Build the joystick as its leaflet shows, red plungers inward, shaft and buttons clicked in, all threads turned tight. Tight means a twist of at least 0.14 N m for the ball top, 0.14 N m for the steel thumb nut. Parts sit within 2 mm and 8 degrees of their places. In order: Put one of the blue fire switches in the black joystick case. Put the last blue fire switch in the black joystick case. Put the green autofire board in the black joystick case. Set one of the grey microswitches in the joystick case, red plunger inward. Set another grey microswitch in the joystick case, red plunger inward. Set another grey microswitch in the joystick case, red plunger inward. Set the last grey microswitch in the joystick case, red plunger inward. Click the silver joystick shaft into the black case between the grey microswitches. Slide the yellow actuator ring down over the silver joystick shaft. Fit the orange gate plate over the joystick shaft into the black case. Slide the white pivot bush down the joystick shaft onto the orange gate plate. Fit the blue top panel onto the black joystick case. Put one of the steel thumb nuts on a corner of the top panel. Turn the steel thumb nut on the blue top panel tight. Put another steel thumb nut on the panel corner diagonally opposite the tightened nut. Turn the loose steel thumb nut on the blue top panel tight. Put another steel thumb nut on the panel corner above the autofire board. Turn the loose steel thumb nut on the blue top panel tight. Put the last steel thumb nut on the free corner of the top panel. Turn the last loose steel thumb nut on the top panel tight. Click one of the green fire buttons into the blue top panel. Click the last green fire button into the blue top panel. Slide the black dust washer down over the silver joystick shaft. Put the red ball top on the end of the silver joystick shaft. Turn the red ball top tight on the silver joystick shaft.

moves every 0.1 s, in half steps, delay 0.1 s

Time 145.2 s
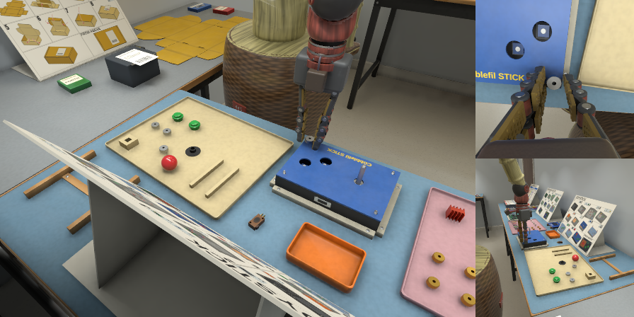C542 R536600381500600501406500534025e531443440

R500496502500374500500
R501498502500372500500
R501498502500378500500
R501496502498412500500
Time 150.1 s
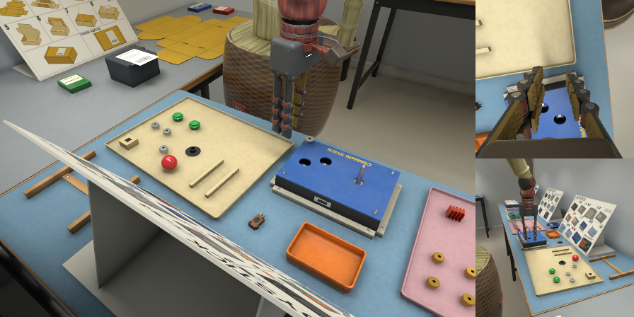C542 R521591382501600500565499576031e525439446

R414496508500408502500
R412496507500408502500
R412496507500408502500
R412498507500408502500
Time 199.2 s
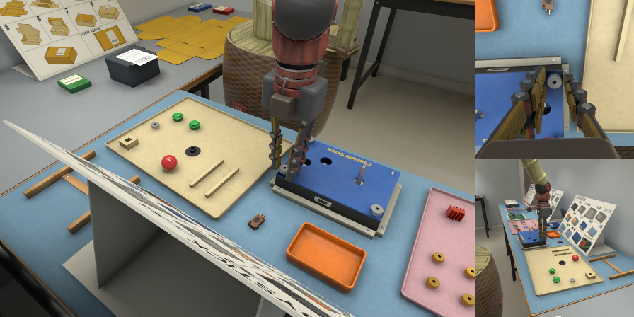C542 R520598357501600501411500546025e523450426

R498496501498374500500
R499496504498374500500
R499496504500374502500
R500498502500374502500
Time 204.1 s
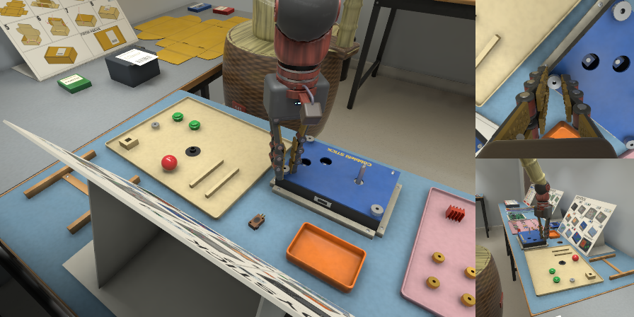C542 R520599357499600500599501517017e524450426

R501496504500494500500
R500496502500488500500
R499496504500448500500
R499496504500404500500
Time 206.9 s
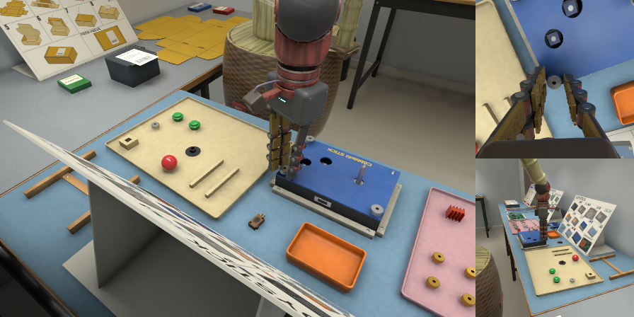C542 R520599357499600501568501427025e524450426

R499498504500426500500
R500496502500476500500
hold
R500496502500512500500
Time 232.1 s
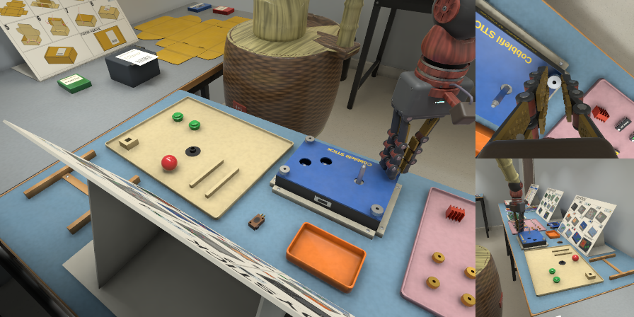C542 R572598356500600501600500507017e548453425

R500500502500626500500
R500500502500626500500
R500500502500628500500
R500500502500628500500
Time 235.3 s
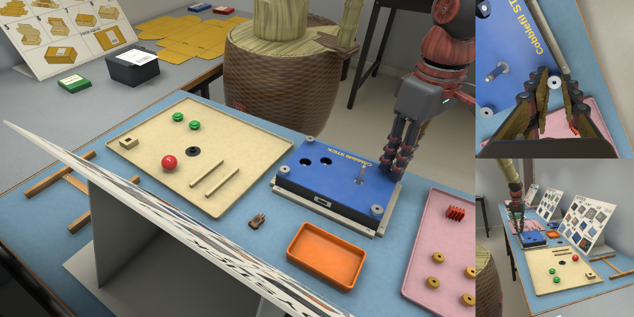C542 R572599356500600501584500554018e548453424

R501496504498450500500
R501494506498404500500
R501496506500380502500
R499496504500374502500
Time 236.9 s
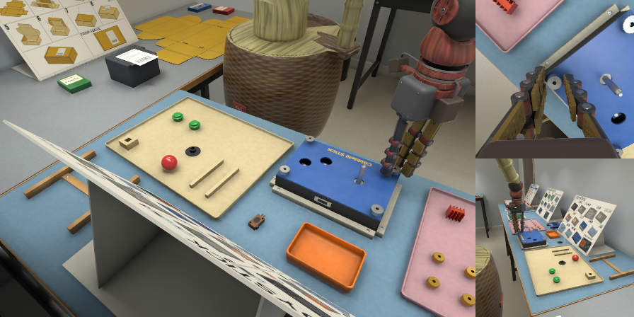C542 R572599356500600500410500457025e548453425

R500498502500374502500
R501496502500374500500
R501496502500374500500
R501496502498374500500
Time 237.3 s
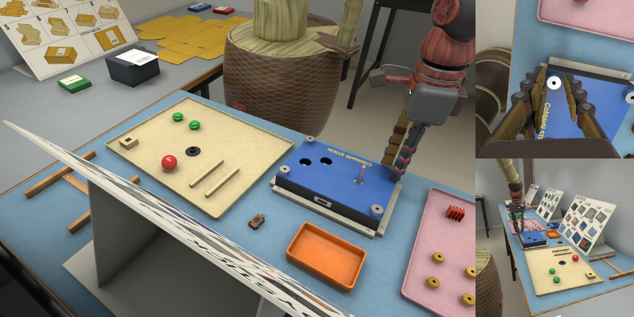C542 R572599356500600500477500403025e548453425

R501498502498372500500
R499496504500372500500
R500496502500374500500
R501496502500374500500
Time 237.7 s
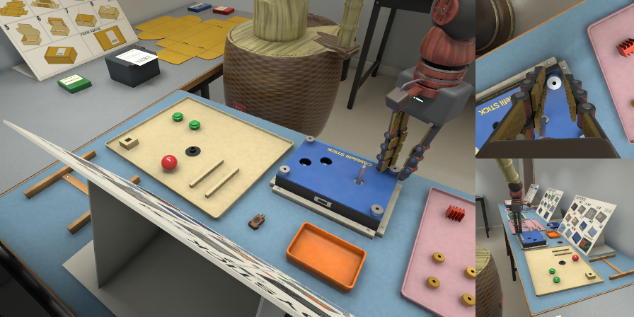C542 R572599356500600500562500422025e548453425

R501498504498374500500
R501496504498382500485
R499496504500428500500
R500496502500476500500
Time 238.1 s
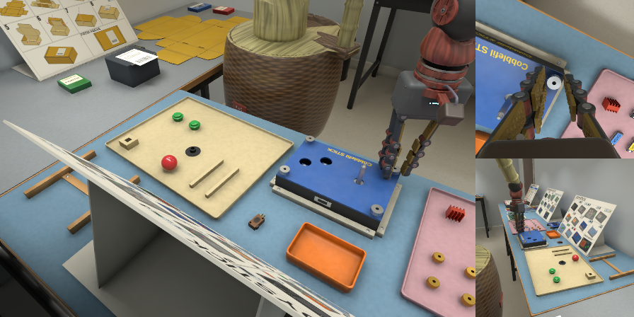C542 R572599356500600500600500497025e548453425

hold
R500496502500510500500
R499496504500550500500
R500496502500596500500
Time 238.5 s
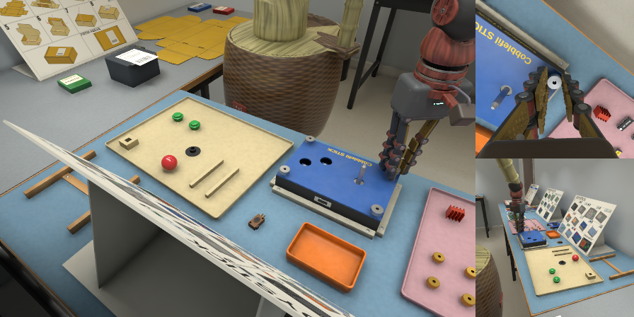C542 R572599356500600501600500503018e548453425

R500496502500622500500
R500496502500626500500
R500496502500626500500
R500496502500628500500
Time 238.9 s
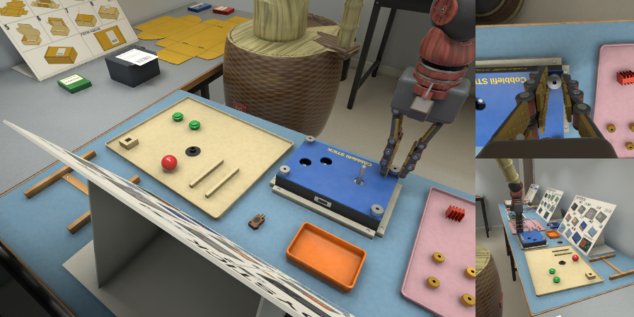C542 R572599356500600500577500436017e548453425

R500496502500628500500
R500496502500626500500
R500496502500626500500
R500496502500628500500
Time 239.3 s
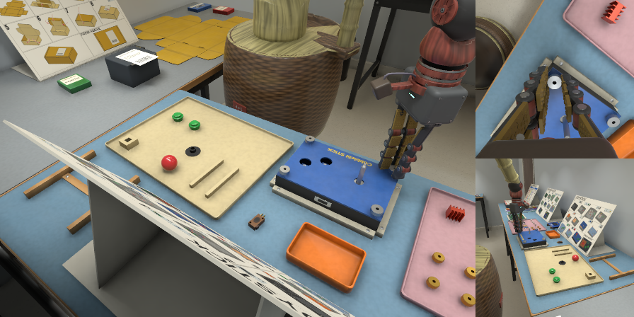C542 R572599356500600500498500400017e548453425

R499496504500628498500
R499496504500626498500
R499496504500626498500
R499496504500626500500
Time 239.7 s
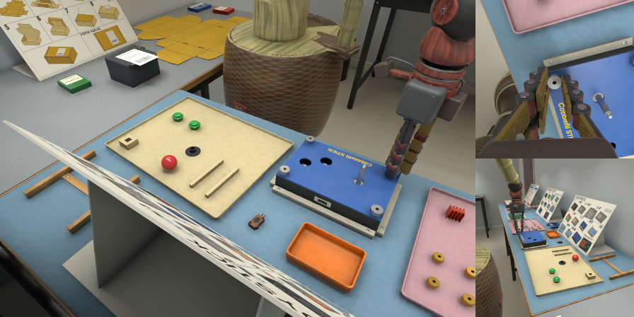C542 R572599356500600500414500449017e548453425

R499496504500628500500
R499496504500628498500
R499496504500626498500
R499496504500626500500
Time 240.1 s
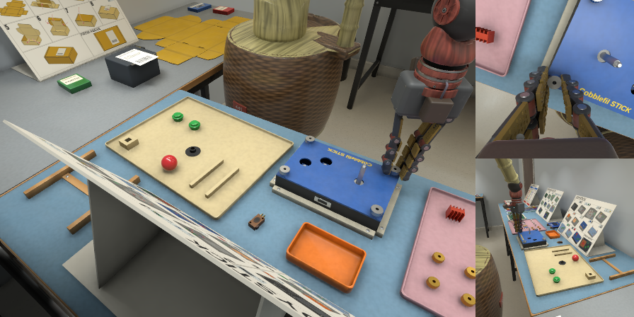C542 R572599356500600500403500525017e548453425

R499496504500628500500
R499496504500628500500
R499496504500626500500
R499496504500626500500
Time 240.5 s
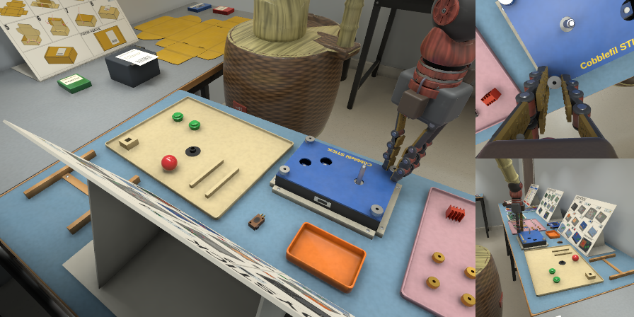C542 R572599356500600500459500591017e548453425

R499496504500626500500
R499496504500626500500
R499496504500626500500
R499496504500618500500
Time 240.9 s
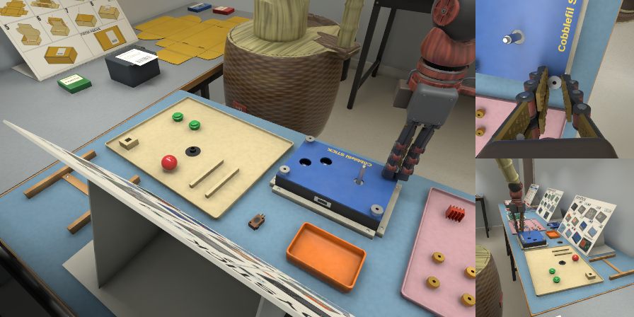C542 R572599356500600500545500589017e548453425

R501496504500578500500
R501496504500532500500
hold
hold
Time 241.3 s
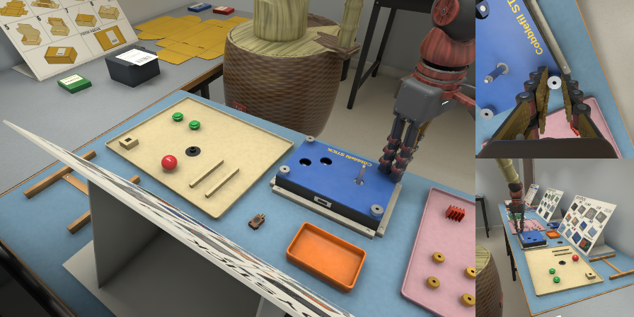C542 R572599356500600500586500551017e548453425

R499496504500496500510
R499496504500492500508
hold
R501496504500490500500
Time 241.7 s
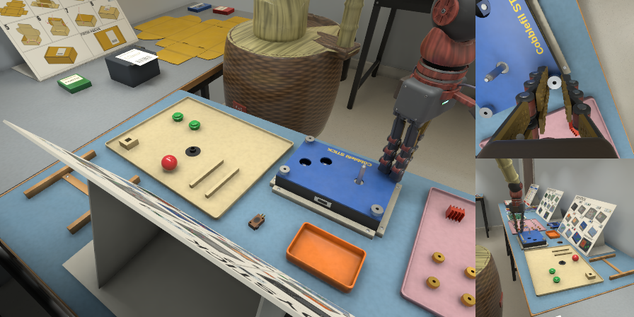C542 R572599356500600500584500554018e548453425

R501496504500450500500
R500498502500404500500
R500498502500378500500
R500496502500374500500
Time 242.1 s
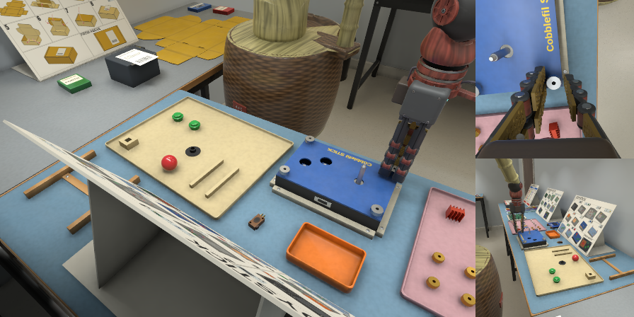C542 R572599356500600501553500585025e548453425

R499496504498374500500
R499496504498374500500
R499496504500372500500
R500496502500372502500
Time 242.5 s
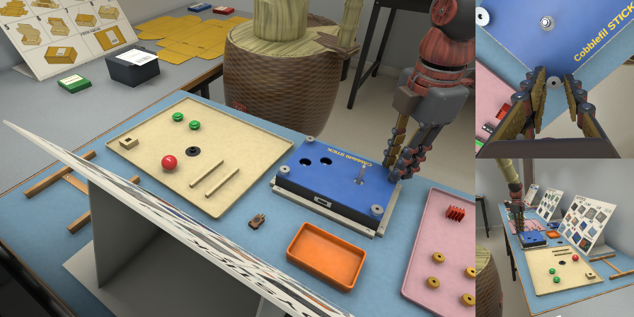C542 R572599356500600500467500594025e548453425

R500496502500374500500
R499496504500374500500
R500496502500374500500
R500498502500374500500
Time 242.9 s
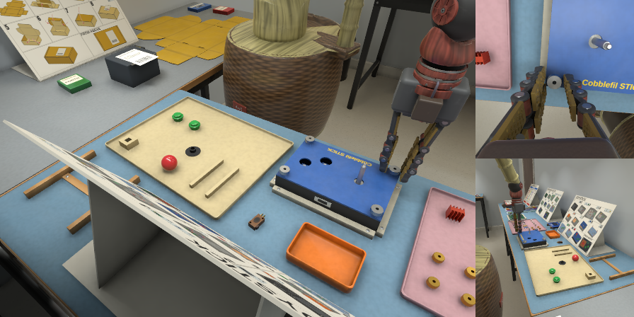C542 R572599356500600500406500533025e548453425

R500498502500374500500
R500496502498372500500
R500496502498372500500
R500496502500374502500
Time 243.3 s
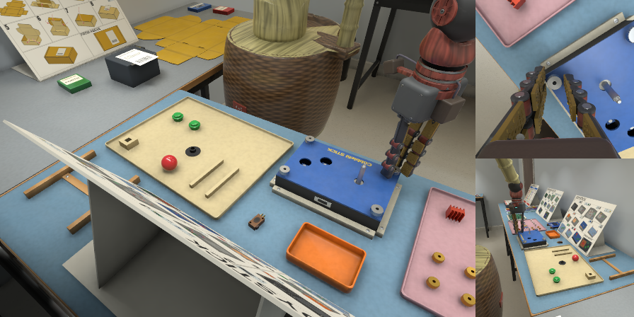C542 R572599356500600500415500447025e548453425

R500496502500374502500
R501496502500374500500
R501496502500374500500
R500496502500374500500
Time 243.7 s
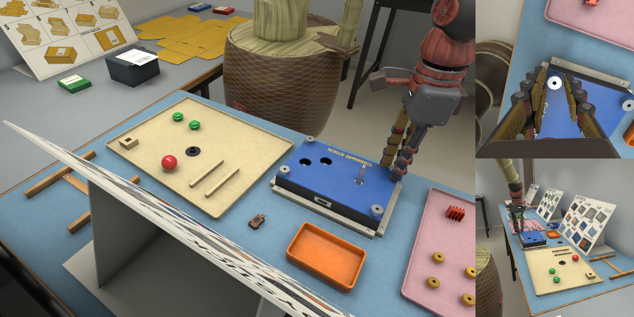C542 R572599356500600500488500401025e548453425

R501496502498372500500
R501496502498372500500
R501496504500374500500
R499498504500374500500
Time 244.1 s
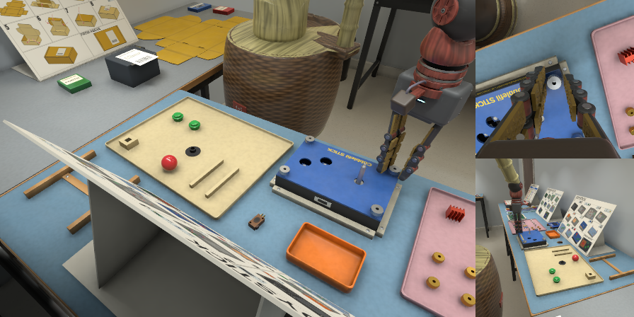C542 R572599356500600500571500429025e548453425

R500498502500374500500
R499496504500382500485
R501496504500428500500
R501496504498476500500
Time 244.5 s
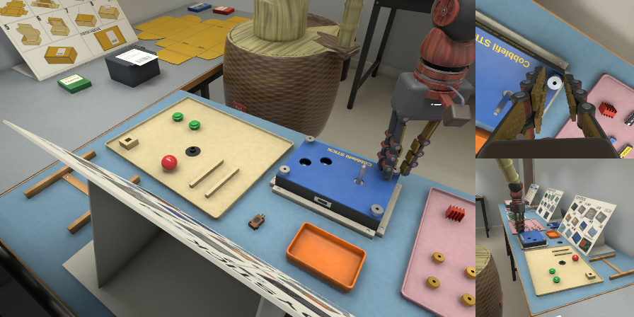C542 R572599356500600501600500505025e548453424

hold
R500496502500510500500
R500496502500550500500
R500496502500596500500
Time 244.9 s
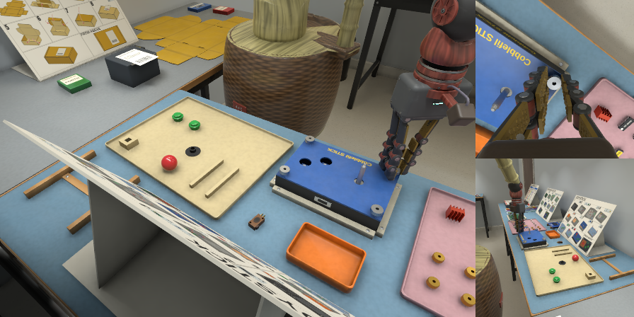C542 R572599356500600501600500503018e548453425

R500496502500622500500
R500496502500626500500
R498496501500626500500
R498496501500628500500
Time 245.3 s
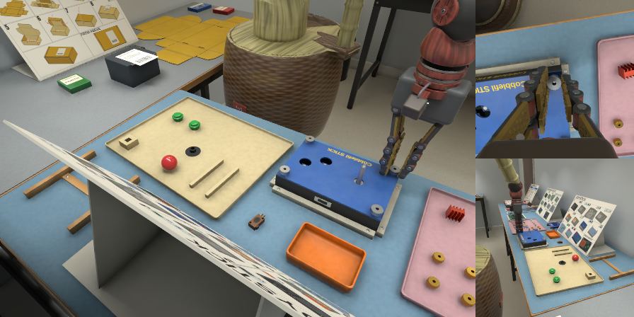C542 R572599356500600500569500428017e548453425

R497496503500628500500
R497496503500626500500
R497496503500626500500
R499496504500626500500
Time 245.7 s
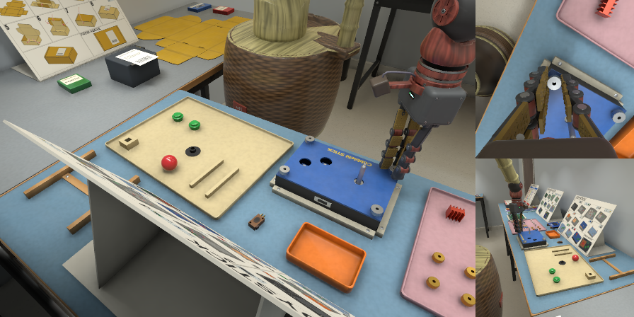C542 R572599356500600500487500401017e548453425

R499496506500628500500
R499496506500628500500
R499496506500626500500
R499498504500626498500
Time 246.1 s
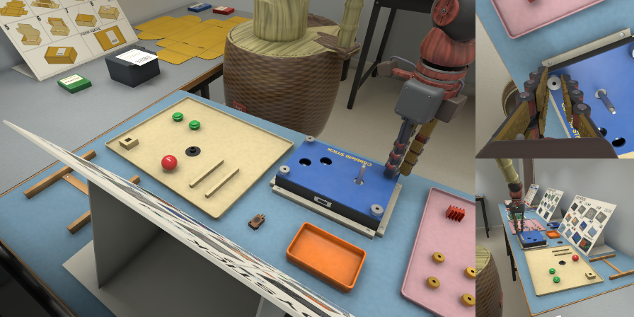C542 R572599356500600500414500449017e548453425

R499498504500626498500
R499498504500628500500
R501498504500628500500
R501498504500626500500
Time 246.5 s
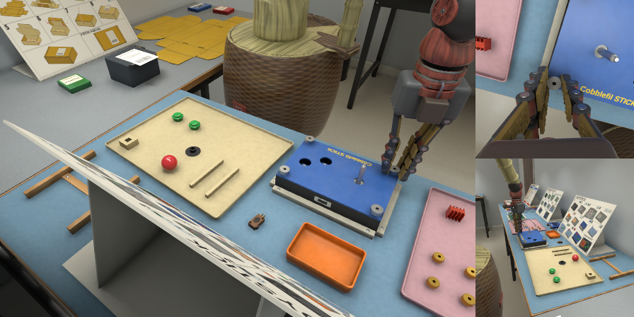C542 R572599356500600500406500535017e548453425

R501498504500626500500
R501498504500626500500
R501498502500628500500
R501498502500628500500
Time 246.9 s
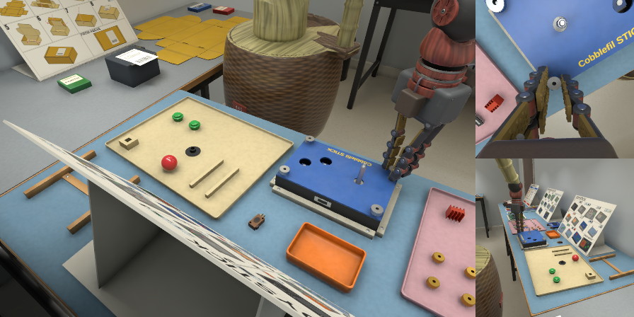C542 R572599356500600500469500595017e548453425

R501498502500626500500
R501498502500626500500
R501498502500626500500
R502498500500618500500
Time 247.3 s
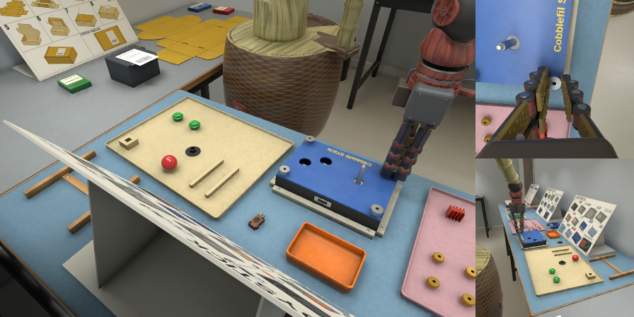C542 R572599356500600501555500584017e548453425

R502498500498576500500
R500498502498532500500
hold
hold
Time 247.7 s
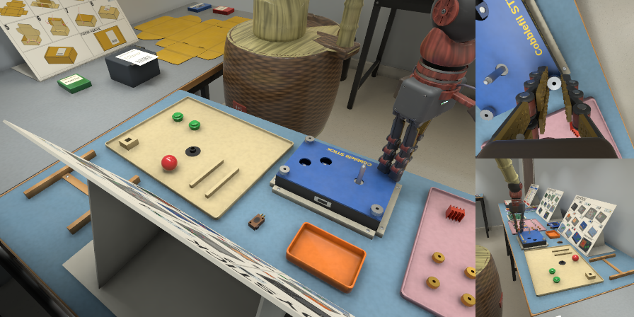C542 R572599356500600500586500551017e548453425

R500498500500496500510
R500496500500492500508
hold
R500496500498488500500
